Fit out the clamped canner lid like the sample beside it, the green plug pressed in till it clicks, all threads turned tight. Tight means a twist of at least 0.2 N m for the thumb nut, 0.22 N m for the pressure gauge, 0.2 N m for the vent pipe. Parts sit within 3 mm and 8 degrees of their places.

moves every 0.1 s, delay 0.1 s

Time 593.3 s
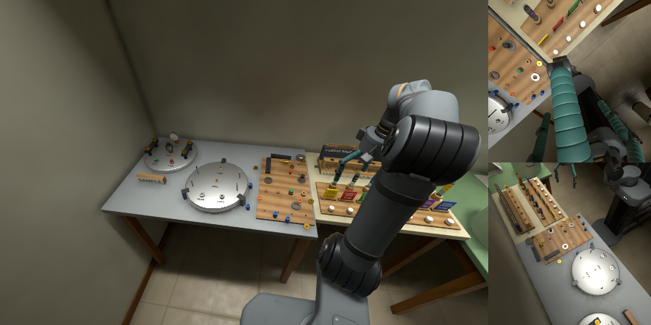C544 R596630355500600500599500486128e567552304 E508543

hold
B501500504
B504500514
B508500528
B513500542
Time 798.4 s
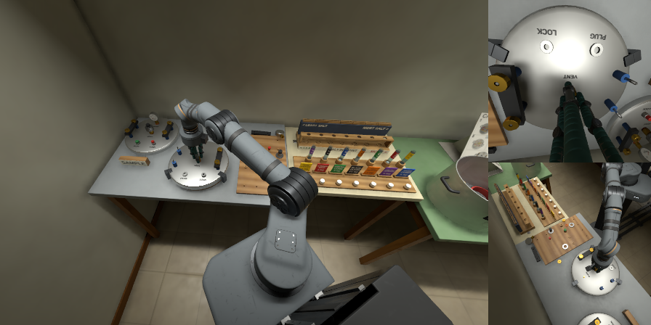C552 R439695407495600503425499434029e483607364 E472551

hold
R500500500500496500500
R500500500501476500500
R500501499502455499500e498499502
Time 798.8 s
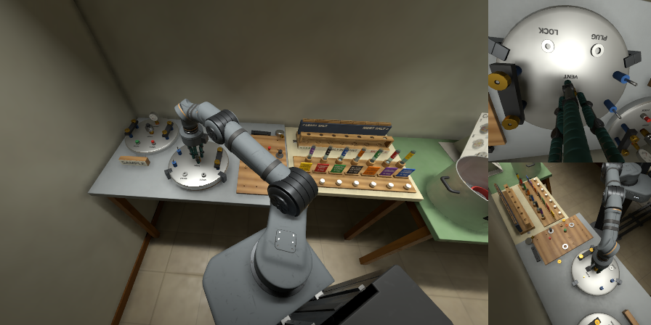C552 R439695408495600503429498429033e483606365 E472551

R500501499502444498500
R499500500502442498500
R499500501502442498500
R500500500502442498500e498498500
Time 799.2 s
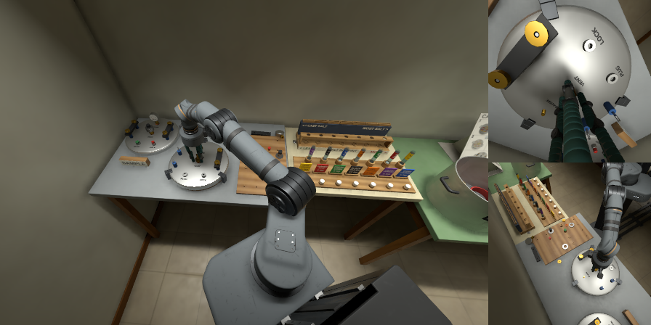C552 R439696407496600502514502401033e481605365 E472551

R500500500502442499500
R500500500502442499500
R500500500502442499500
R500500500502442498500
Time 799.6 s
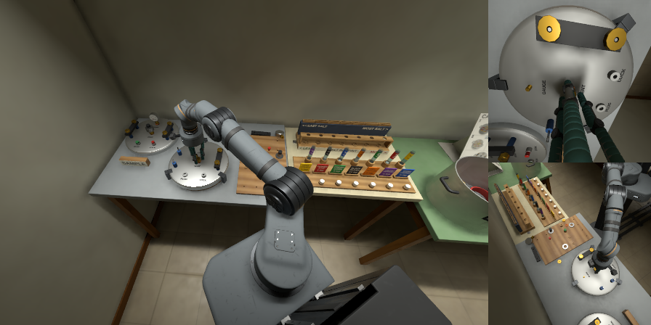C552 R439696407496600501578504437033e481605366 E472551

R500500500502442498500e498501500
R500500500501441499500
R500501500501441499500
R500501500501442499500
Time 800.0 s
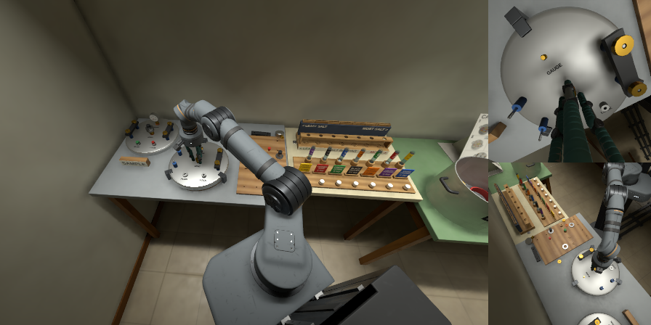C552 R439697407497600501596503529033e480604366 E472551

R499500500501442499500
R500500500501442499500
R500500500501442499500
R501500501501442499500e498500501
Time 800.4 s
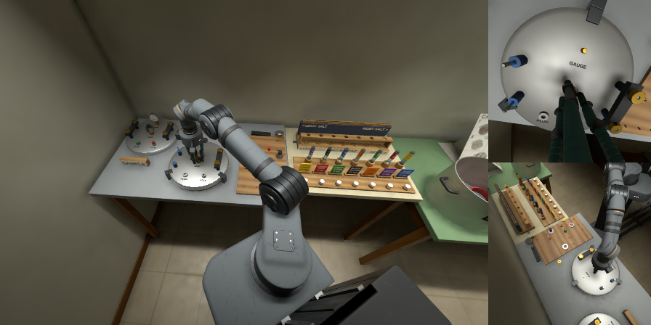C552 R439697407498600500540501591033e478603366 E472551

R500500500501442499500
R500500500501442499500
R500500500501442499500
R500500500501442499500e499503500
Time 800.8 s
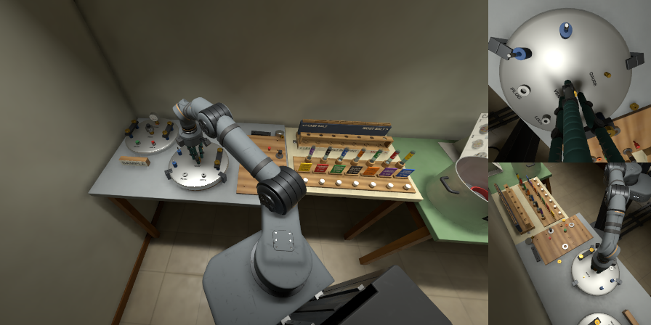C552 R439696407498600500467499594033e478602366 E472551

R500500500500442499500
R500500500500442499500
R499501499500442499500
R500501500500446499482
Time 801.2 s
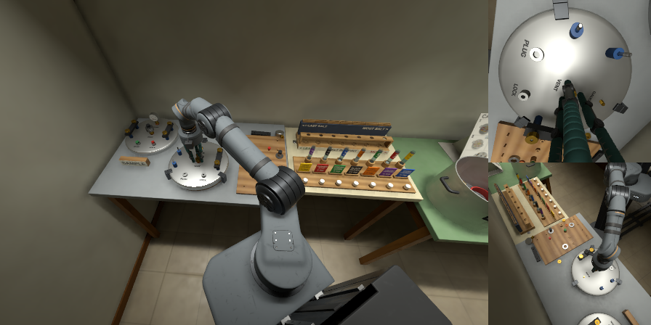C552 R439696407499600500407500536033e477602367 E472551

R500500500500466500500
R500500500500487500500
hold
hold
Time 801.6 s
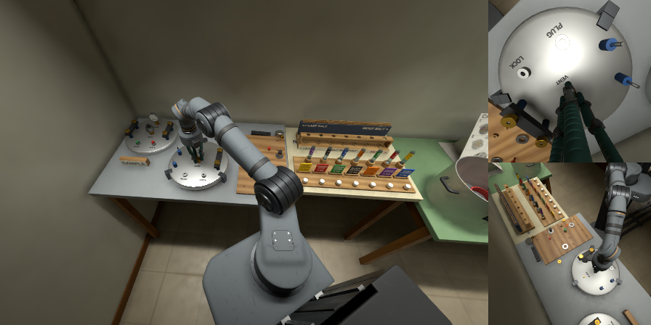C552 R439696407500600500400500495026e476602367 E472551

hold
hold
hold
R500500500500504500500
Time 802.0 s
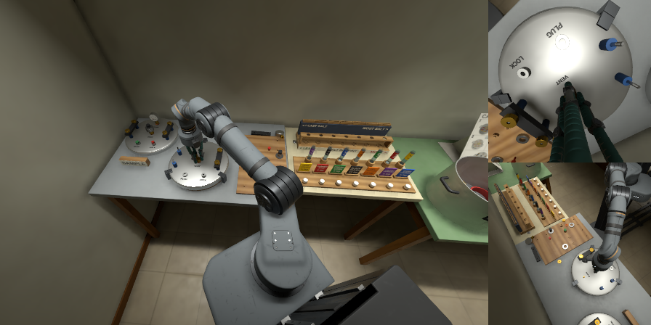C552 R439696407500600500400500496025e476602367 E472551

R500500500500524500500
R499500500500546501500
R499500500500556501500e503503500
R499500500500558500500
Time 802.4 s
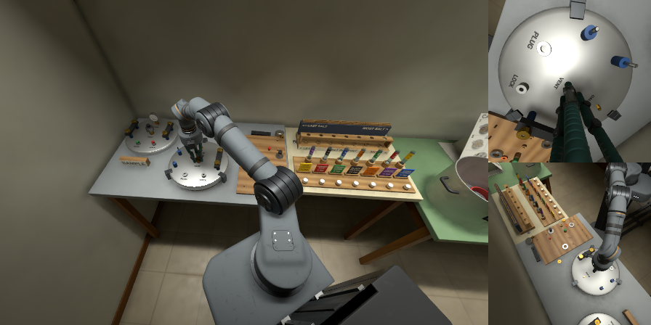C552 R439696407500600500408500540025e476601367 E472551

R500500500500559500500
R499500500500558500500
R500500500500558500500e503502499
R500500500501558500500
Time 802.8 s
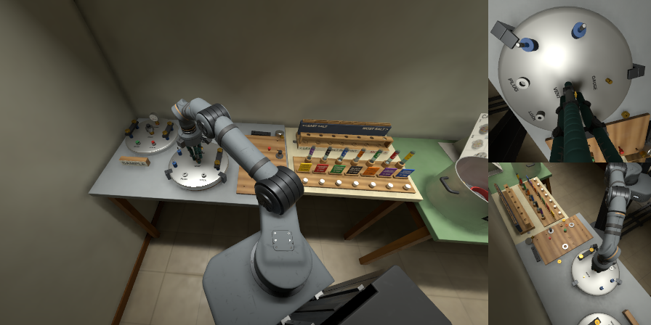C552 R439697407500600499481501598025e477603367 E472551

R500500500500559500500
R500500500500559500500e502503500
R500500500501559500500
R500500500501559500500
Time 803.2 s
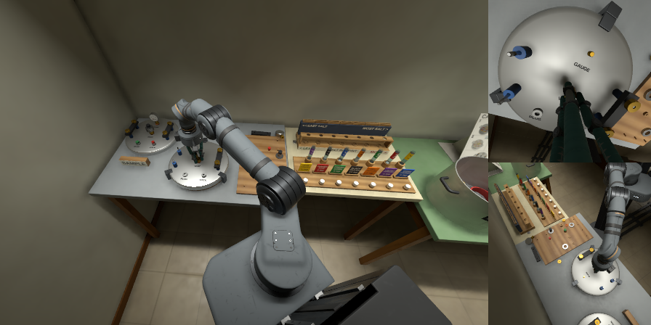C552 R439697407500600500563500578025e477604367 E472551

R500500500500558500500
R500500500500558500500e503505499
R500500500500559500500
R500500500500558500500
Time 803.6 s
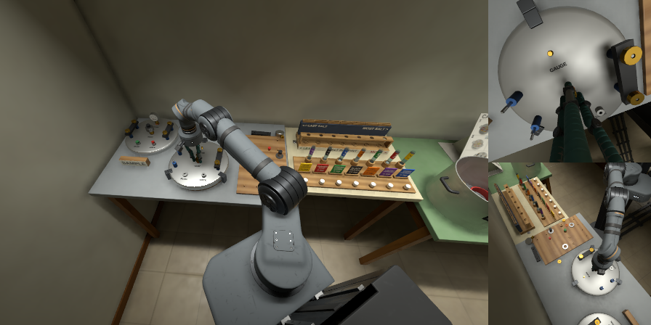C552 R439696407499600500600501503025e478605366 E472551

R500500500500558499500
R500500500500558500500e501504500
R500500500500558500500
R500500500500559500500
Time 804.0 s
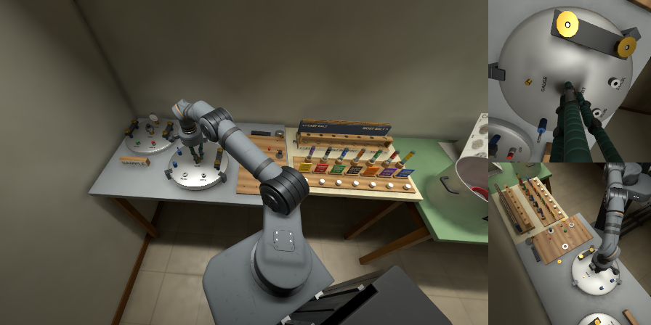C552 R439697407499600500567500426025e478607366 E472551

R500500500500559500500e501507500
R500500500499558500500
R500500500499558500500
R500500500499559500500
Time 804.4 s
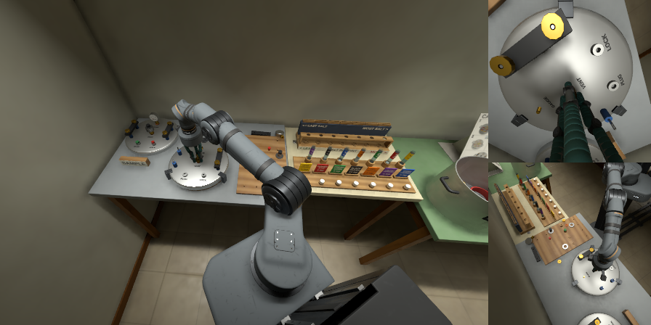C552 R439697407500600500487500401025e479609366 E472551

R500500500499558500500
R500500500499554500500e502508500
R500500500499535500500
hold
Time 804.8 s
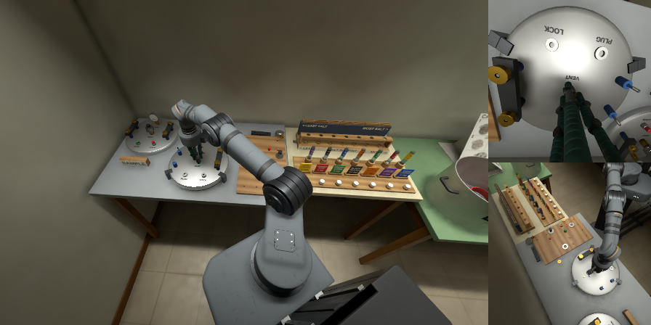C552 R439697407500600500425500434025e479611366 E472551

hold
hold
R500500500500500500510
R500500500500500500508
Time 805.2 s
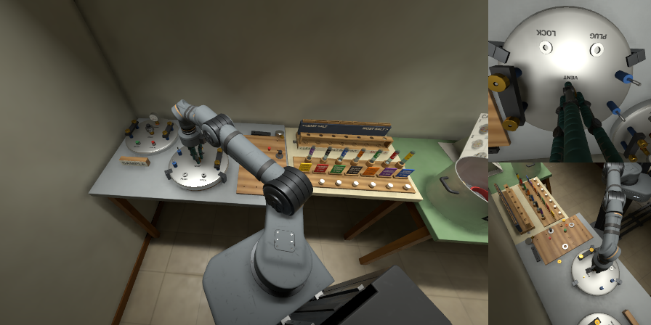C552 R439697408500600501424501435027e479611366 E472551

R500500499499500500500
hold
R500500500500487500500
R500500500500465500500
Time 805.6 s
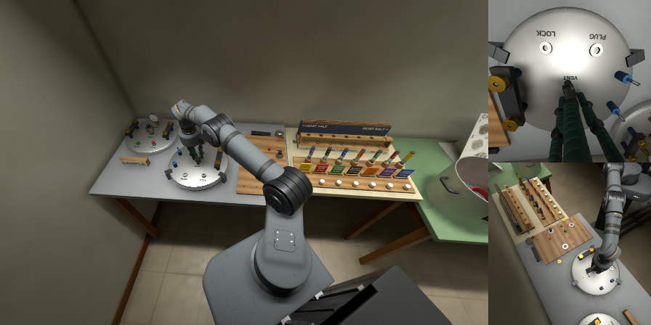C552 R439697407500600500429500430033e479611366 E472551

R500500500500448500500
R500500500500443500500
R499500500500442500500
R500500500500442500500e500498500
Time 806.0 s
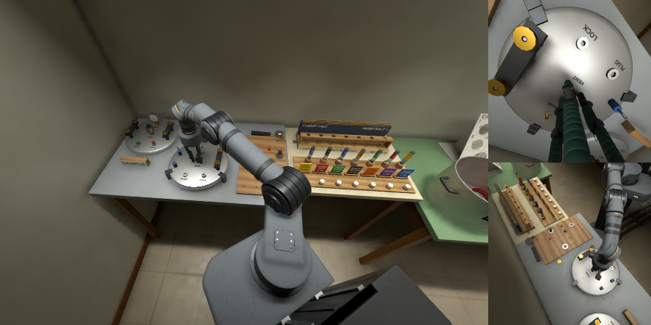C552 R439697407500600500501500400033e478608366 E472551

R500500500500442500500
R500500500500442500500
R500500500500442500500
R500500500500442500500
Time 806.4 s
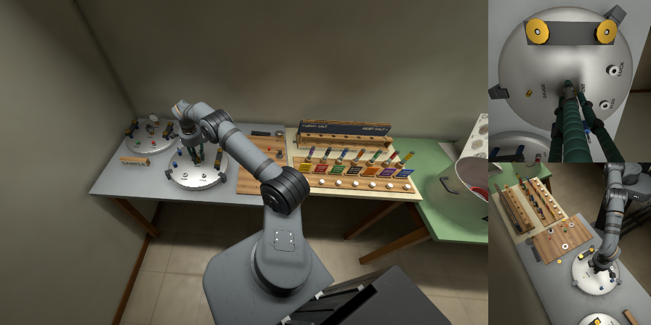C552 R439697407500600500569500427033e478607366 E472551

R500500500500442500500
R500500500500442500500e500500500
R500500500500442500500
R501500500500443500500
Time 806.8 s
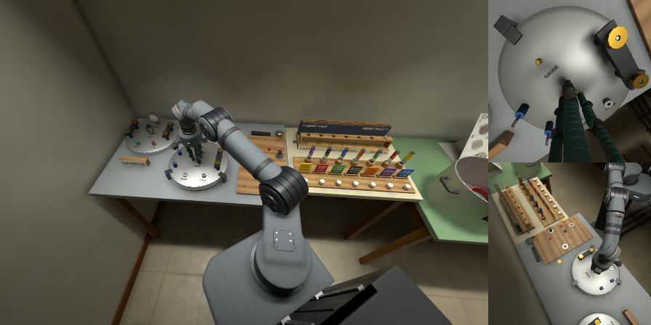C552 R439697407499600500599500516033e478605366 E472551

R500500500500442499500
R500500500500442499500
R500500500500442500500
R501500500500443500500e501499500
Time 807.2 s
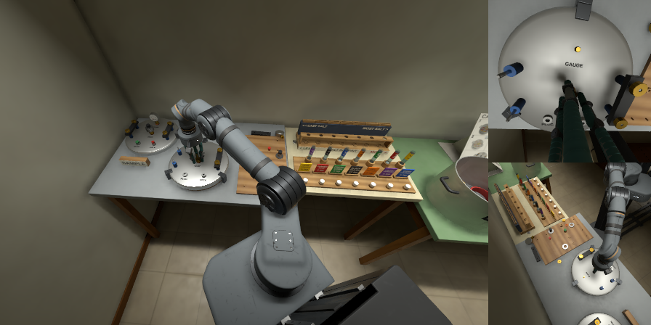C552 R439697408500600500562500579033e477604366 E472551

R500500500500442500500
R499500500500442500500
R499500500500442500500
R500500500500442500500
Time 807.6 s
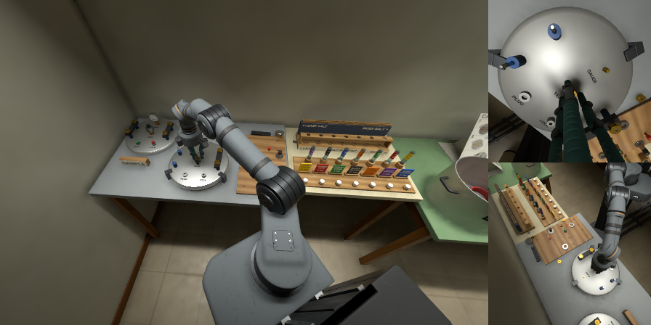C552 R439697407499600500471500596033e477603367 E472551

R501500500500442499500e499502500
R500500500500442500500
R500500499500443500500
R500499500500442500500
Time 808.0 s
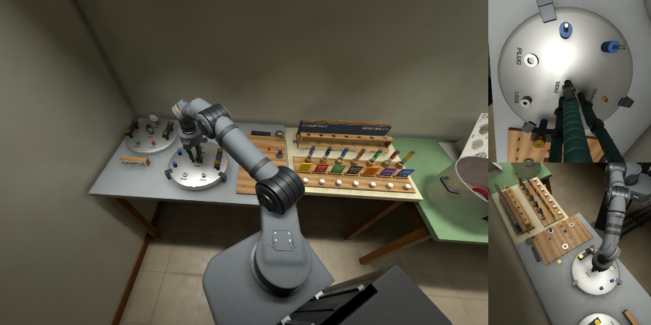C552 R439697408500600500413500550033e477603367 E472551

R500500500500455500481
R500500500500477500500
hold
hold
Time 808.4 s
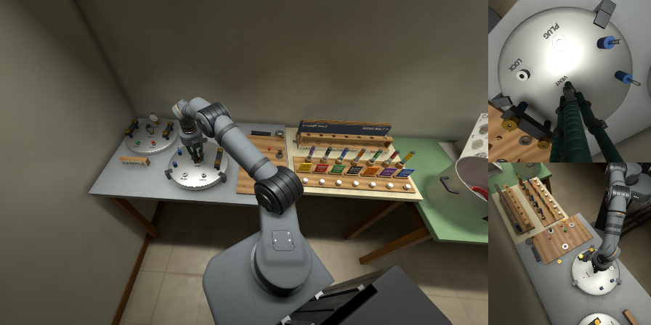C552 R439697407500600500400500500026e476602367 E472551

hold
hold
hold
hold
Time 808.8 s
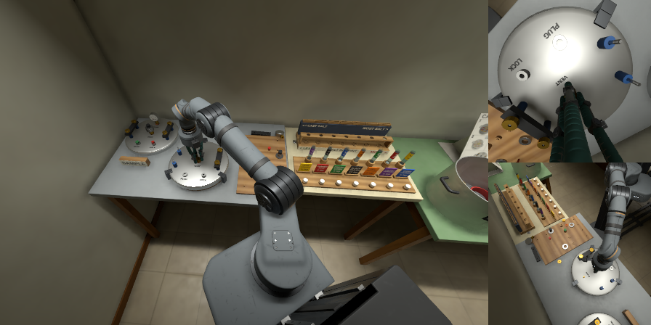C552 R439697407500600500400500500025e476602367 E472551

R500500500500513500500
R500500500500536500500
R500500500500552500500e501503500
R500500500500558500500
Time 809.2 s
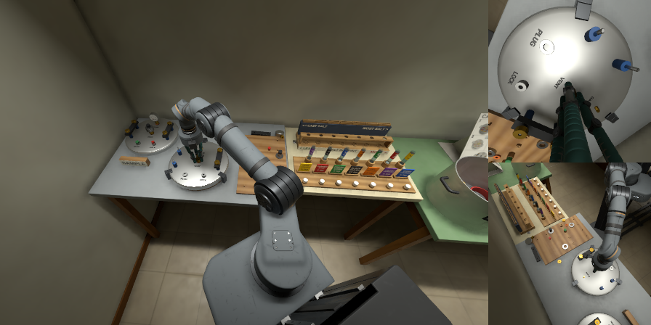C552 R439697407500600500406500534025e476601367 E472551

R500500500500558500500
R500500500500558500500
R500500500500558500500e501503500
R500500500500559500500
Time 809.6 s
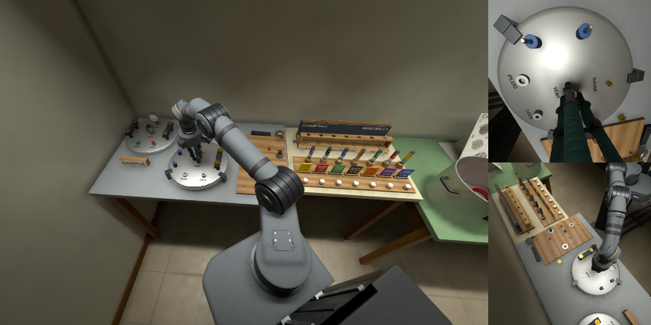C552 R439697407500600500475500597025e477603367 E472551

R500500500500558500500
R500500500500558500500e503504499
R500500500500559500500
R500500500500558501500
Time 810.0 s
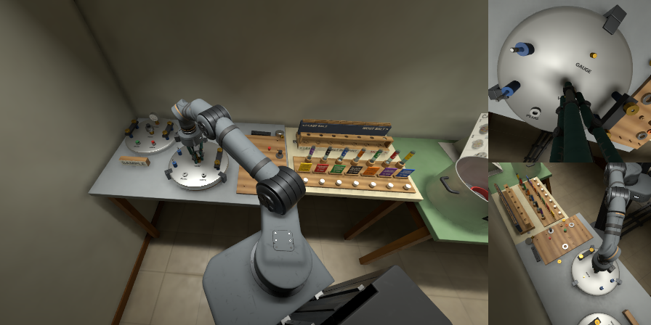C552 R439697407500600500557500582025e477604367 E472551

R500500500500559500500
R500500500500559500500
R500500500501558500500e503504498
R500500500501558500500
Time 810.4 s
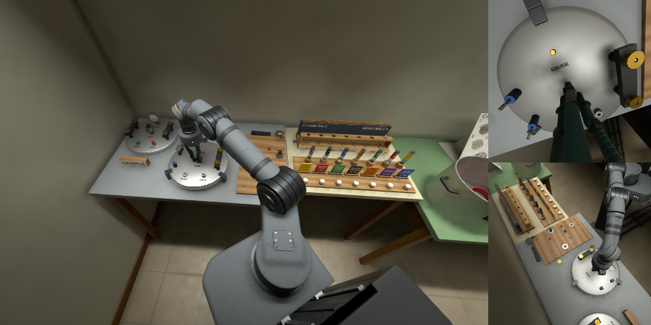C552 R439697407500600499600500509025e477605367 E472551

R500500500500558500500
R500500500500559500500
R500500500501558500500
R500500500500558500500e503507499
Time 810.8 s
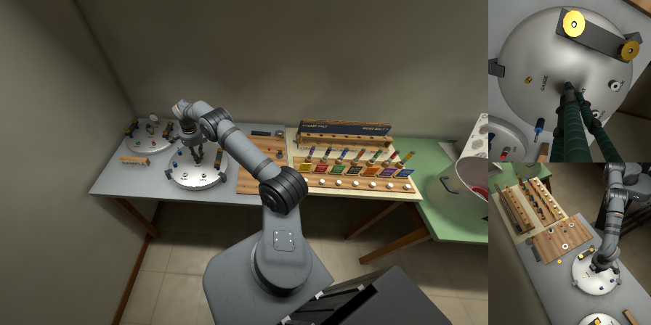C552 R439697407500600500572500431025e478606366 E472551

R500500500500559500500
R500500500500558500500
R500500500500559499500
R500500500500559499500
